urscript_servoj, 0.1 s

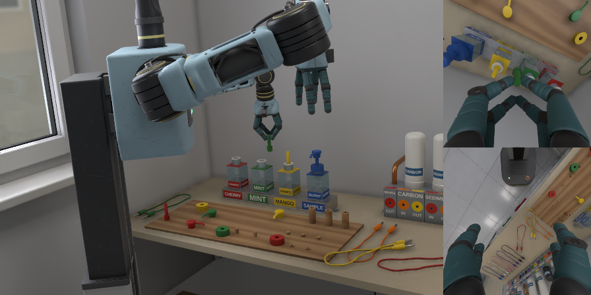R joints 109 21 -88 98 109 -97 -12, 411 -17 1257, 0 0 -100, 0 100 0, 112, tips 19 -66 131, 19 66 131, -19 66 131, -19 -66 131. L joints -14 67 20 100 56 -95 -16, 391 558 1063, 6 21 -98, -96 27 0, 7, tips 19 12 130, 19 -12 131, -19 -7 131, -19 4 130. Torso joints 857. Base. Camera 112 -1282 1482, 6 97 -24, 99 -8 -8
servoj([1.9067, 0.3684, -1.5296, 1.7067, 1.9055, -1.6850, -0.2061]) # right
rq_move(0) # right
set_thumb([0.019, -0.066, 0.131]) # right
set_index([0.019, 0.066, 0.131]) # right
set_middle([-0.019, 0.066, 0.131]) # right
set_ring([-0.019, -0.066, 0.131]) # right
servoj([-0.2463, 1.1722, 0.3554, 1.7494, 0.9846, -1.6610, -0.2734]) # left
rq_move(239) # left
set_thumb([0.019, 0.012, 0.130]) # left
set_index([0.019, -0.012, 0.131]) # left
set_middle([-0.019, -0.007, 0.131]) # left
set_ring([-0.019, 0.004, 0.130]) # left
set_torso([0.857])
set_base([0.000, 0.000, 0.0000])

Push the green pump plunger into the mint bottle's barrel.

servoj([1.9072, 0.3676, -1.5298, 1.7058, 1.9053, -1.6858, -0.2064]) # right
servoj([-0.3305, 1.1483, 0.4554, 1.6004, 0.9240, -1.5692, -0.4426]) # left
rq_move(255) # left
set_thumb([0.019, 0.005, 0.128]) # left
set_index([0.019, 0.001, 0.126]) # left
set_middle([-0.019, 0.005, 0.125]) # left
set_ring([-0.019, -0.007, 0.125]) # left
set_base([0.000, 0.000, 0.0004])
